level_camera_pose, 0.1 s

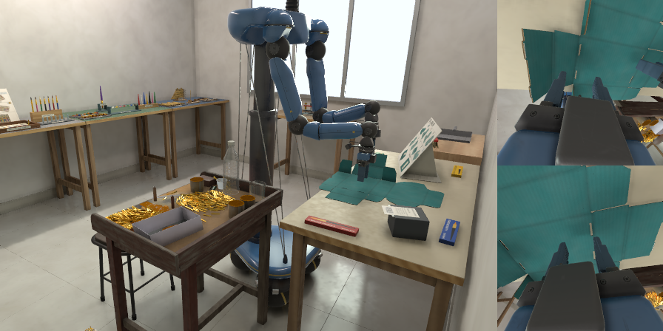R 539 530 1512, 0 100 0, -55 0 -83, 50. L 631 462 1711, 0 98 -19, -56 -16 -81, 52. Base. Camera 596, 1 30 95, 100 -2 0
R635633628500600500445500417050 L658615678500598481444484419052 B500500500

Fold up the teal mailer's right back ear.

R633631615500600500445500417010 L652621668499599486444488418085
